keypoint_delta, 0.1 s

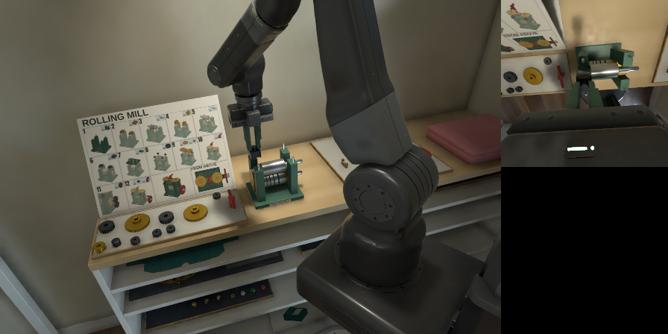R -31 445 781, 0 100 1, 97 -1 25, 15. Camera 629, -5 55 83, 100 9 0

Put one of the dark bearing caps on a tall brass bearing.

R500504500514499504486499496
